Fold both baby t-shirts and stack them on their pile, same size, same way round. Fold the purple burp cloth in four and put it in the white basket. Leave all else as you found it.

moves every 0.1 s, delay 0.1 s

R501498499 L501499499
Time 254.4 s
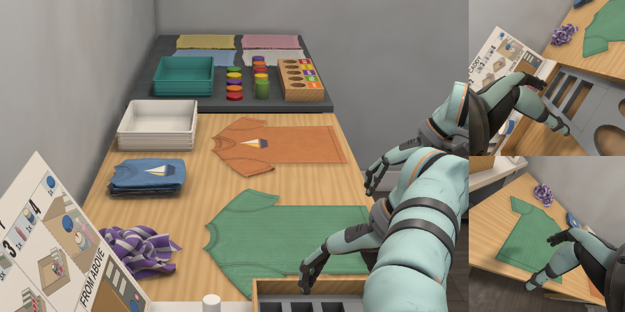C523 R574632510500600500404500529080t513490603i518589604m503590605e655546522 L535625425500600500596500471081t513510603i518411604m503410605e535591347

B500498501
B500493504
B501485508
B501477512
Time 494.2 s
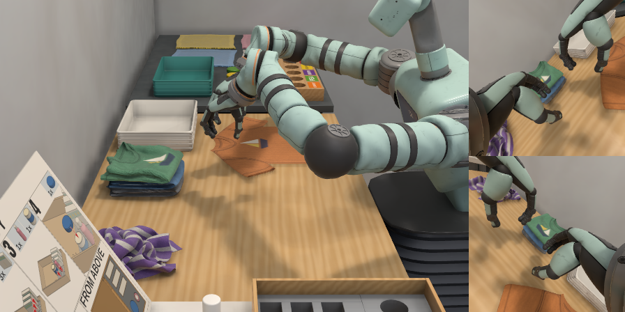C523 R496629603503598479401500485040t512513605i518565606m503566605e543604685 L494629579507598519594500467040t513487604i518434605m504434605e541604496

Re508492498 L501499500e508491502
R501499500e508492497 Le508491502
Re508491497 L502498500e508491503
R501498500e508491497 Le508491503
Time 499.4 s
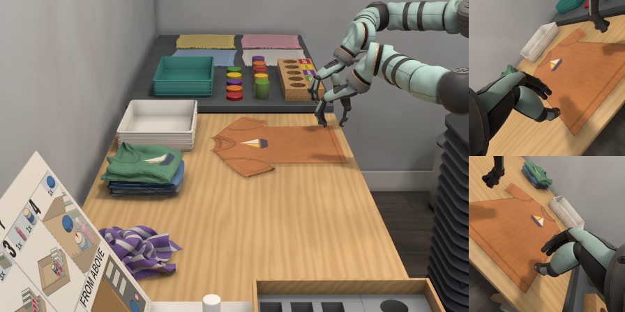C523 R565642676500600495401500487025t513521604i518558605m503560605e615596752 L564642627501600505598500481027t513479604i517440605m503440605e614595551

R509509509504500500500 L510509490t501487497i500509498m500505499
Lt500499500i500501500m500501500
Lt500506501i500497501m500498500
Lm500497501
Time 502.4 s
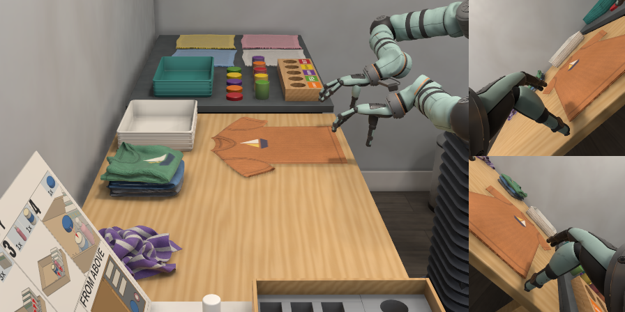C523 R574647682456590498410456496080t512490603i518588605m503589605e623609758 L575648623456590502590544494081t513510603i518411604m503411605e620609547

R503505500500500508500 L503505500500500508500
R502507500500500509500 L502507500500500509500
R502508500499500509500 L502507500501500509500
R502507500499500509500 L502508500501500509500
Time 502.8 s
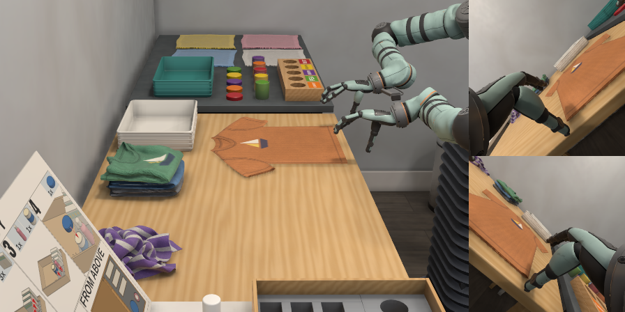C523 R575650682445583498417445496080t512490603i518588605m503590605e625615758 L575650623445583503583555495081t513510603i518411604m503411605e622614547

R501507500500500508500 L502507500500500508500
R501507500500500507500 L502507500500500507500
R502507500499500507500 L501507500501500507500
R502508499499500507500 L501509500501500507500e501507504
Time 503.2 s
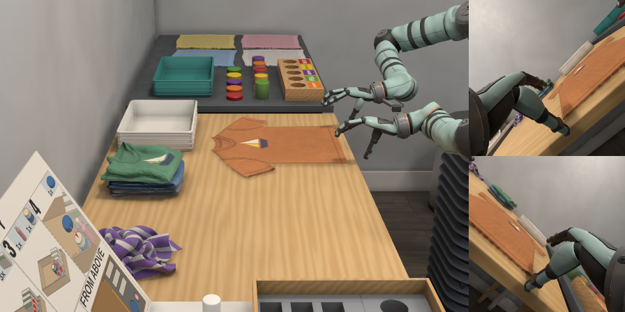C523 R575654683435576497424435496080t512490603i518588605m503590605e627620758 L576654623435576504576565495081t513510603i518411604m503411605e624620547

R502512500500500508500e502510494 L502512500500500508500e502509505
R502516500500500508500e502511494 L502516500500500508500e504513506
R502516500500500506500e503511494 L502516500500500506500e503512505
R502514500500500504500e502509495 L502513500500500504500e502509504
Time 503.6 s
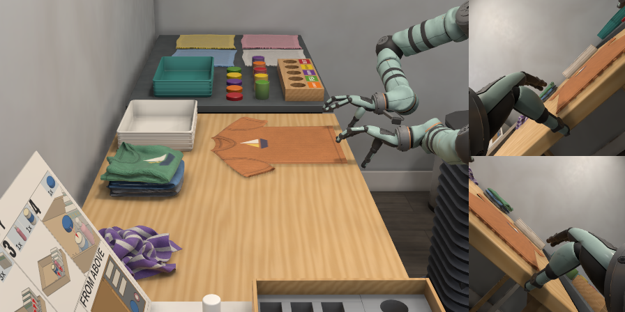C523 R575659682427568497432427497080t512490603i518588605m503590605e629625756 L576660623427568504568573496081t513510603i518411604m503411605e626624549

R502512500500500503500 L502512500500500503500e502507504
R501512500500500502500 L501513500500500502500
R500516500 L501516500
R501519500 L501519500
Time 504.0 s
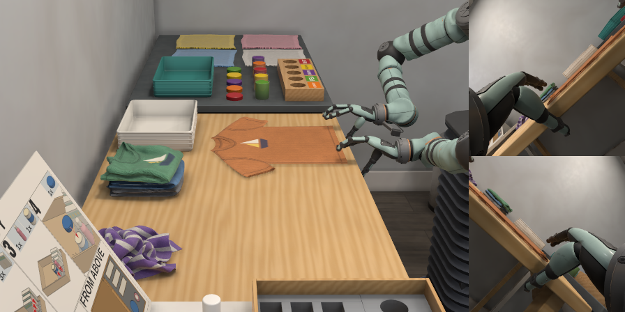C523 R575666682424564497436423497080t512490603i518588605m503590605e630628754 L576666623424564504564577496081t513510603i518411604m503411605e627628551

R501515500 L500515500
R501509500 L501509500
R501504500 L501504500
hold
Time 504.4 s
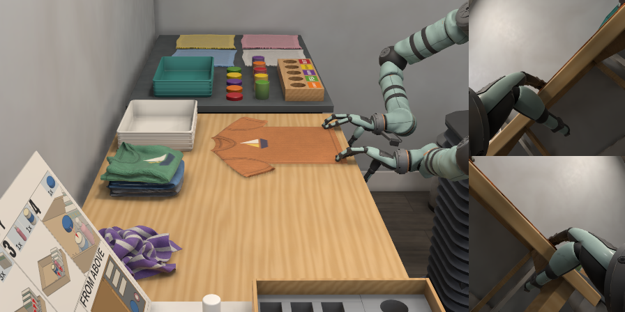C523 R575673682424564497436423497080t512490603i518588605m503590605e631632752 L576673623424564504564577496081t513510603i518411604m503411605e628632553

Ri500501500
hold
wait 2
R500499500
R499499500
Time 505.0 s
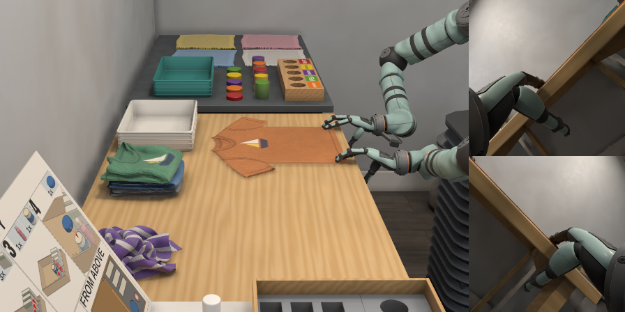C523 R575673682424564497436424497080t512490603i518590604m503590605e631632752 L576673623424564504564577496081t513510603i518410604m503410605e628632553

hold
Li500502501m501501500
Rm501499500
Lm500502500
hold
L501499500
Rm500499501
Ri500499501
hold
Rt500502500i500496501m500495500 Lt500497501i500504502m500504501
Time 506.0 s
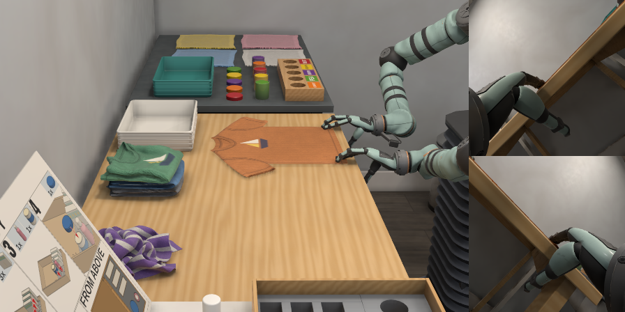C523 R575673682424564497436423497080t512490603i518589604m504590605e631632752 L576673623424564504564577496081t513511603i518410604m503410605e628632553

R503498500500500501500t500502501 L501498500i500505502m500505501
R505498500t500504501i500496501m499497500 L502498500500500501500t500496501i500503501m500504500
R505498500500500501500t500504501i500499500m499500500 L503498500500500502500t500498500i500503501m500501500
R504497500t500510502i500497501m500498500 L503497500t500488502i500510502m500505500e498499501
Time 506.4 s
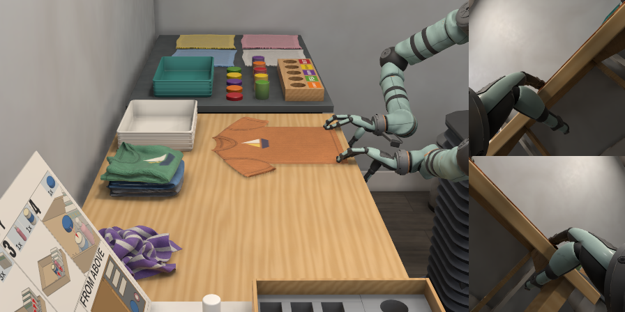C523 R576673682423563497437423497080t512493604i518586605m504587605e632632752 L576673623423563504563577496081t513507604i518412605m504413605e628632553

R504497500500500501500t500504500i500502499m500496500 L503497500501500501500t500496500i500504500m500504500
R504497500500500502500t500503500m500495500e498500499 L503497500t500496500i500504500m500505500
R504497499t500501499m500495500 L504497500500500501500t500499499i500499500m500505500
R503496499500500502500t500503500m500495500 L504497500500500502500t500496500i500504501m500502500
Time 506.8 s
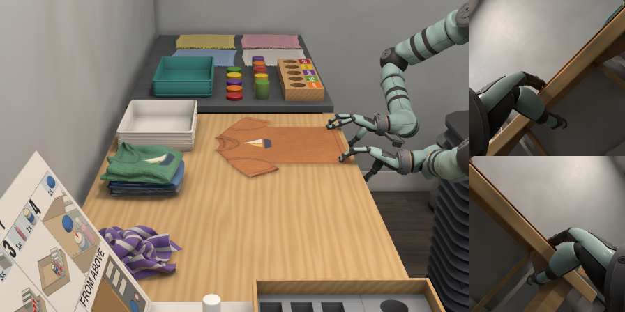C523 R577672682421562497438421497073t513499605i517585606m503584605e632633753 L577672623422562505562578497072t513501605i518416605m504417605e628632553

R503496500t500504500m500495500 L504496500500500502500t500485500i500512501m500506500
R504497500500500501500t500504500m500495500 L503496500500500502500t500497500i500504500m500504500
R504497500500500501500t500504500m500495500 L503496500t500499500i500502499m500505500
R504496500500500502500t500504500m500495500 L504497500500500501500t500501499i500502499m500505500
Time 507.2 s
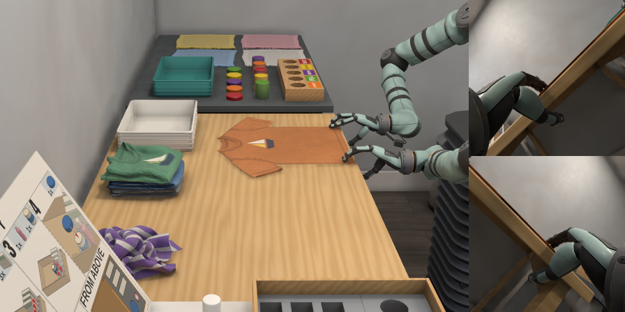C523 R579671682420560497440420497066t513503605i517584606m503578605e632633753 L578671623420560505560580497059t513493605i518422606m504422605e629633552

R504496500t500504500m500495500 L504497500500500502500t500498500i500504500m500505500
R504497500500500501500t500504500m500495500 L503497500t500496500i500505500m500505500
R503497500499500502500t500504500m500495500 L503497500500500501500t500496500i500506500m500505500
R503497500t500504500m500495500 L504496500500500502500t500496500i500505500m500505500
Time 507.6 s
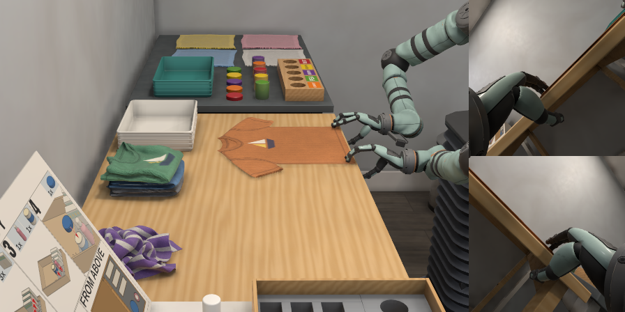C523 R580670682419559496441419497058t513507605i517584606m503572605e633634753 L579670623419559505559581497052t513492605i518426605m504427605e630633552

R504496500500500501500t500504500m500495500 L504496500t500496500i500505500m500505500
R504496500500500502500t500504500m500495500 L504497500500500501500t500496500i500505500m500505500
R504497500t500504500m500495500 L504497500500500502500t500496500i500505500m500505500
R504497500500500501500m500495500 L504496500t500496500i500505500m500505500
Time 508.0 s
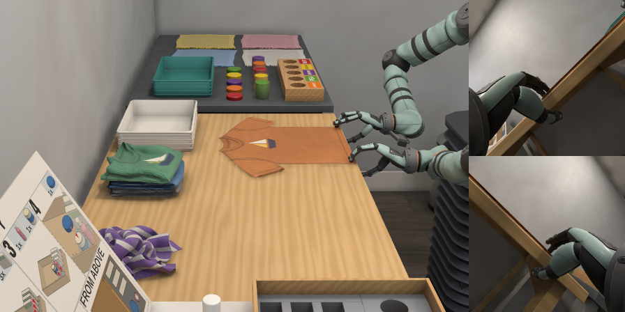C523 R581669682418557496443418498051t513511605i517584606m503567605e634634753 L581669623418557505557582497042t513487605i518432605m504433605e631634552

R503497500500500501500t500503500 Lt500498500i500502500m500501500
Rt500503500 Lt500488498i500508499m500504499
Rt500504499i500499500m500498499 Lt499500500i500501500m500501500
Rt501514497i500491502m500494498 Lt500490498i500508499m500505499
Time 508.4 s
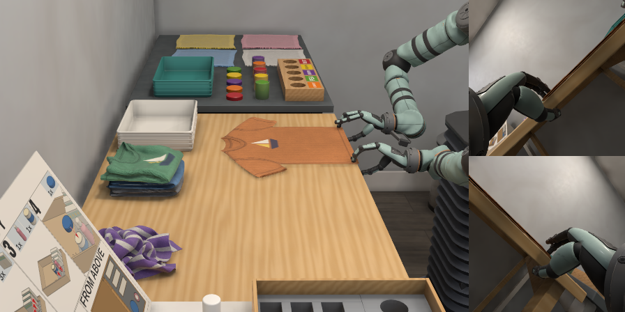C523 R582668682417556496444417498046t513515605i517584606m504564605e634635753 L581668623417556505556583497031t513480604i518437605m504437605e631634552

Rt500501500i500500499m500499500 Lt500505500i500501500m500500501
Rt500497501i500498499
Ri500499498 Lt500506501
hold
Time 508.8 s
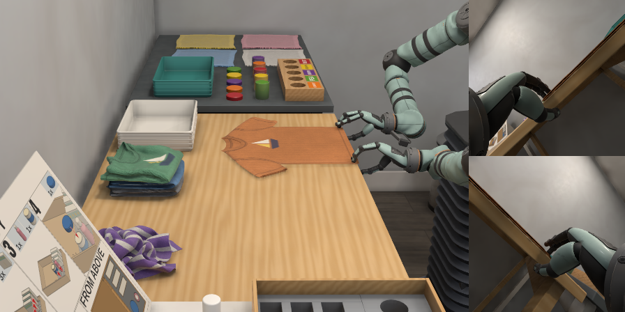C523 R582668682417556496444417498039t513518604i517577608m503563605e634635753 L581668623417556505556583497033t513482604i518437605m504437606e631634552

Rt500499500 Lm499500499
Ri501495499 Lm499501499
Rt500495500i500492500m500505500 Lt500503500i499498500m499497499
R501498500i500493500m500506500 L501498500t500505500i499495500m500495500
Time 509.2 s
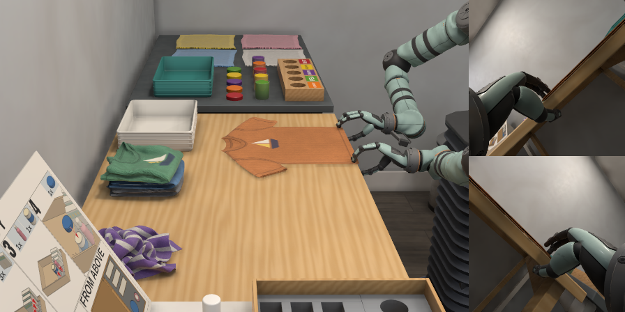C523 R582668682417556496444417498039t513516605i518573606m503563605e634635753 L581668623417556505556583497035t513484604i518437605m503437605e631634552

Rt500494500i500498500m500507500 Lt500503500i500496500
R499497500500500499500t500494500i500503500m500506500 L500497500500500499500t500507500i500493500m501494500
R497498500500500498500t500496500i500502500m500502500 L498498500t500503500i500498500m501498500
R496499500500500498500t500494500i500506500m500504500 L495499500500500498500t500508500i500494500m500494500
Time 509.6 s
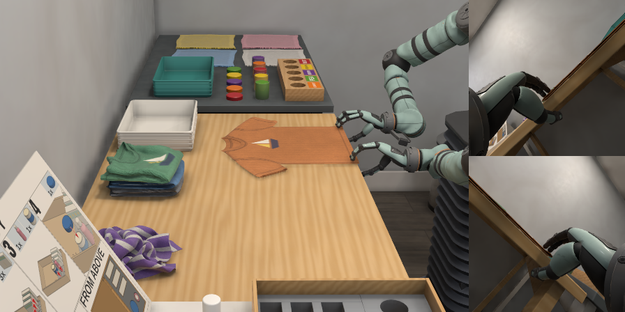C523 R581668682418557496443418498048t512509605i518570606m503571605e634634754 L581668623418557505557582496047t513490604i517430605m503431605e631634551

R495500500501500498500 L494500500500500498500e494494502
R494500500501500498500m500503500 L494500500500500498500
R494500500500500498500 L495501500500500498500t500502500
R496501500 L497502500
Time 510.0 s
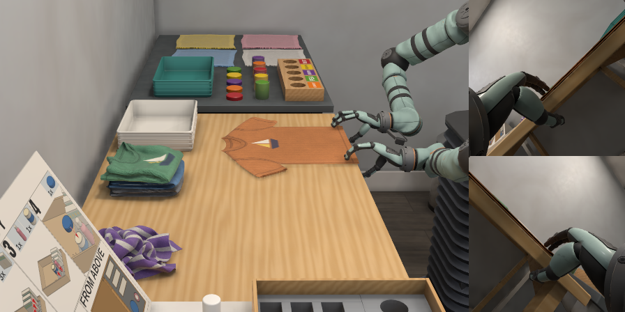C523 R579669682420560497441420497057t512505605i518575606m503574605e633633753 L578669623420559505559581496057t512496604i517426605m503426605e629632552

R499502500 L499502500
R500502500e497499497 L500502499
R501502500 L500502499
L501500500
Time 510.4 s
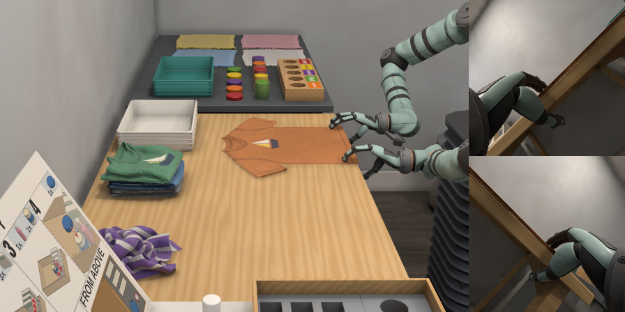C523 R578670682420560496440420497057t512504605i518575606m503574605e632633753 L577670623420560505560580496058t512496604i517426605m503426605e629632552

L502499500
R504499500500500501500 L505499500
R508499500500500502500i500499500 L508500500500500502500
R510499500500500502500i500498499 L509500500
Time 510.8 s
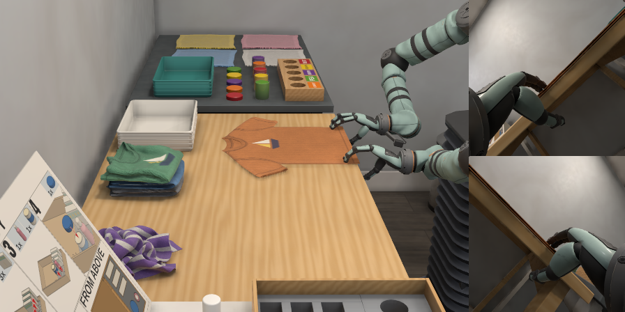C523 R579671682419559496441419497058t512504605i518576606m503575605e632633753 L579671623420559505559580496059t512496604i517425605m503425605e629633552

R510500500500500502500 L510500500500500502500i501501500
R510500500500500503500 L510499500500500503500i501502500m501501500
R509499500 L508499500
R505499500 L505500500m500501500
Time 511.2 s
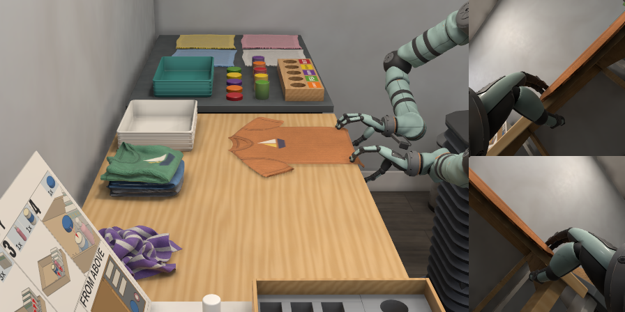C523 R583671682417556496444417497058t512504605i518575605m503575605e635635753 L582671623418556505556583496059t512496604i518425605m504425605e632635552

hold
Li499502501
Ri500499501m500499500 Li499503501
hold
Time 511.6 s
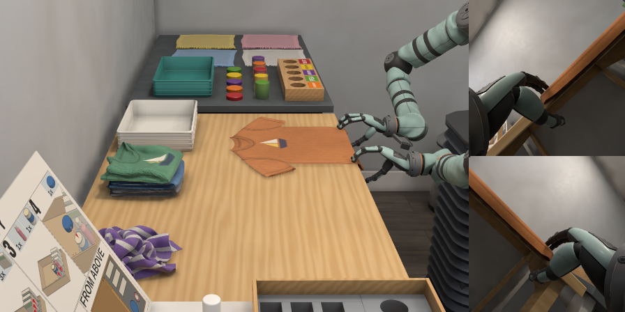C523 R583671682417556496444417497058t512504605i518575605m503575605e636636753 L583671623417556505556583496059t512496604i518424605m503425605e632636552

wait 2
Ri500498500 Li500504500
hold
Rm500498500
Lm500502501
hold
Rm500499499 Li500504500m500502500
hold
